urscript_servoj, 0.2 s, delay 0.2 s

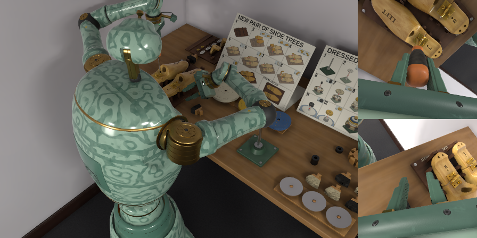R joints 89 12 -93 86 -70 70 -132, 376 116 961, -51 60 -62, 31 80 51, 33. L joints 108 73 -79 114 151 -135 -145, 413 362 1077, 0 0 -100, -86 -52 0, 29. Torso joints 298. Base. Camera -345 -805 1982, 41 57 -71, 77 -63 -6
servoj([1.5514, 0.2066, -1.6195, 1.5083, -1.2300, 1.2293, -2.3013]) # right
rq_move(179) # right
servoj([1.8790, 1.2689, -1.3855, 1.9984, 2.6298, -2.3486, -2.5346]) # left
rq_move(188) # left
set_torso([0.298])
set_base([0.000, 0.000, 0.0000])

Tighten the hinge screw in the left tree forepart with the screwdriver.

servoj([1.5516, 0.2074, -1.6194, 1.5096, -1.2299, 1.2290, -2.3008]) # right
servoj([1.9080, 1.2709, -1.4024, 1.9936, 2.6428, -2.3472, -2.4299]) # left
rq_move(211) # left
